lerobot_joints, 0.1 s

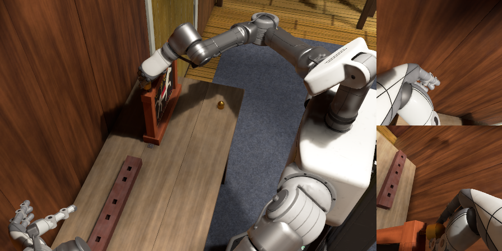R joints 56 57 -47 120 55 -62 -3, 676 -153 337, 45 -13 -88, 38 92 5, 14, tips 15 30 134, 17 71 135, 7 49 67, -12 47 60. L joints 31 52 27 104 86 -94 71, 619 436 487, 12 -91 -40, -92 -25 29, 104, tips 9 10 133, 25 -112 135, 7 -113 135, -11 -113 131. Torso joints 799. Base. Camera 155 692 1305, 25 -58 -78, -92 -39 0
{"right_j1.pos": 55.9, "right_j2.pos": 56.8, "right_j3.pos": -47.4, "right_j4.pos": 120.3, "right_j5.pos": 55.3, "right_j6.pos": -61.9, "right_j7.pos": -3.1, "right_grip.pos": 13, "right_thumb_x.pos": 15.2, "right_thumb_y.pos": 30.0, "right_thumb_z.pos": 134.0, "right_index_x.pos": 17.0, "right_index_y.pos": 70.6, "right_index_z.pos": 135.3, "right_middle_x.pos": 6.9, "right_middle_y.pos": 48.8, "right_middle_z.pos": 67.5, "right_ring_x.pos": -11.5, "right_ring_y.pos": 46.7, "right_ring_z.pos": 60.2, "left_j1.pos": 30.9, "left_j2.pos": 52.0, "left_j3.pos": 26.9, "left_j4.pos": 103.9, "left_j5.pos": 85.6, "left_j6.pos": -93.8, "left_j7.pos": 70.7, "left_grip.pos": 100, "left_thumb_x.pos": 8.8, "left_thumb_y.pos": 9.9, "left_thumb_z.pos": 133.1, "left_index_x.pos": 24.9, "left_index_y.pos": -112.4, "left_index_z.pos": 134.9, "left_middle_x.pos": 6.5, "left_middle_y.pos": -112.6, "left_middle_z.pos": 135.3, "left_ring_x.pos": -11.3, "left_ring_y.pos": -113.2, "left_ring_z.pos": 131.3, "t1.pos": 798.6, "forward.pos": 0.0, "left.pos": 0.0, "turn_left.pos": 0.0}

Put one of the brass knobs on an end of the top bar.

{"right_j1.pos": 55.6, "right_j2.pos": 56.8, "right_j3.pos": -47.5, "right_j4.pos": 120.4, "right_j5.pos": 54.9, "right_j6.pos": -61.7, "right_j7.pos": -3.1, "right_grip.pos": 0, "right_thumb_x.pos": 21.1, "right_thumb_y.pos": 54.6, "right_thumb_z.pos": 126.0, "right_index_x.pos": 20.7, "right_index_y.pos": 46.7, "right_index_z.pos": 126.7, "right_middle_x.pos": 6.9, "right_middle_y.pos": 48.4, "right_middle_z.pos": 67.8, "right_ring_x.pos": -11.0, "right_ring_y.pos": 46.1, "right_ring_z.pos": 60.6, "left_j1.pos": 30.9, "left_j2.pos": 52.0, "left_j3.pos": 26.9, "left_j4.pos": 103.9, "left_j5.pos": 85.6, "left_j6.pos": -93.8, "left_j7.pos": 70.7, "left_grip.pos": 100, "left_thumb_x.pos": 8.8, "left_thumb_y.pos": 9.9, "left_thumb_z.pos": 133.1, "left_index_x.pos": 24.9, "left_index_y.pos": -112.5, "left_index_z.pos": 134.8, "left_middle_x.pos": 6.5, "left_middle_y.pos": -112.5, "left_middle_z.pos": 135.3, "left_ring_x.pos": -11.3, "left_ring_y.pos": -113.2, "left_ring_z.pos": 131.3, "t1.pos": 798.7, "forward.pos": 0.0, "left.pos": 0.0, "turn_left.pos": 0.0}
